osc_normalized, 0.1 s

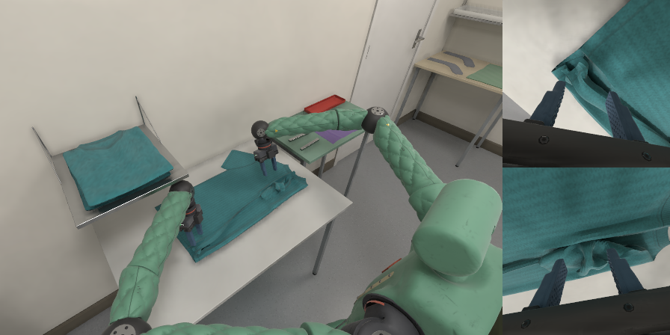R 799 -144 86, -38 3 -92, -7 -100 0, 53. L 728 325 69, -30 5 -95, 53 -82 -22, 54. Base. Camera 127 569 990, 56 -49 -67, -66 -75 0

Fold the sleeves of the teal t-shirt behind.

[-0.044, 0.004, -0.006, -0.005, -0.082, -0.002, 0.03, -0.013, 0.008, -0.005, -0.006, -0.045, -0.074, 0.08, 0.000, 0.000, 0.000]
